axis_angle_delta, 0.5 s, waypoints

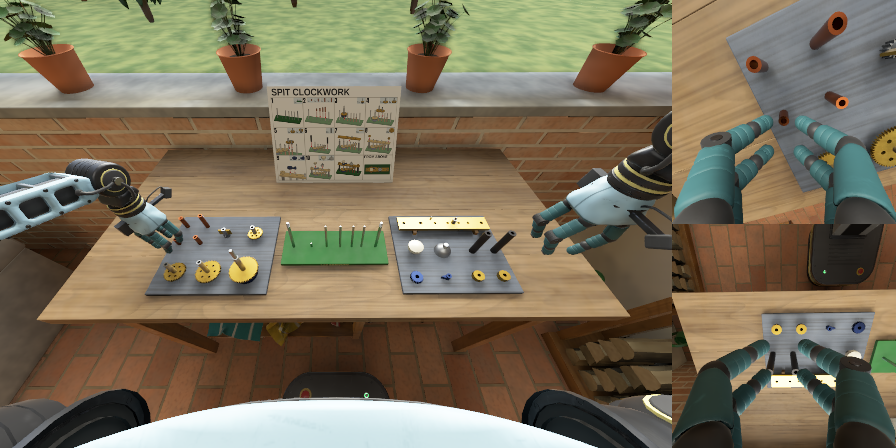R 359 -407 207, 0 0 -100, 0 100 0, 29, tips 19 -22 131, 19 22 131, -19 22 131, -19 -22 131. L 462 455 45, 0 0 -100, -38 -93 0, 22, tips 19 19 131, 19 -19 131, -19 -19 131, -19 19 131. Base. Head 0 52. Camera 128 0 552, 61 0 -79, 0 -100 0

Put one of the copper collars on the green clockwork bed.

right gripper: 2.9; thumb: 0.0 0.0 0.0; index: 0.0 0.0 0.0; middle: 0.0 0.0 0.0; ring: 0.0 0.0 0.0
left position: 0.0 0.0 -1.2; gripper: 2.2; thumb: 0.0 0.0 0.0; index: 0.0 0.0 0.0; middle: 0.0 0.0 0.0; ring: 0.0 0.0 0.0
base: 0.0 0.0 0.0
